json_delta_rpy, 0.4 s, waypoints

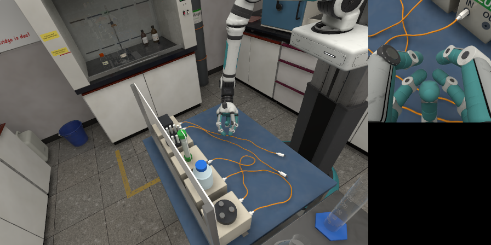R 573 100 96, 30 70 -64, 27 -71 -65, 25, tips 0 -28 146, 27 -9 147, 7 10 147, 12 -17 93, -12 -3 147. Base. Camera 799 718 775, -4 -75 -66, -96 20 -18

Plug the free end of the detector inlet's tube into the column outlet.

{"arm": {"position": {"x": -65.2, "y": 91.1, "z": -2.4}, "rotation": {"roll": 1.9, "pitch": -1.4, "yaw": 24.9}, "thumb": {"thumb_x": 0.0, "thumb_y": 0.1, "thumb_z": 0.0}, "index": {"index_x": -0.2, "index_y": 0.2, "index_z": -0.4}, "middle": {"middle_x": -0.2, "middle_y": -0.1, "middle_z": -0.1}, "ring": {"ring_x": -0.3, "ring_y": 0.2, "ring_z": 0.3}, "little": {"little_x": 0.3, "little_y": 0.4, "little_z": -0.8}}, "base": {"forward": 0.1, "left": 0.0, "turn_left": 0.0}}
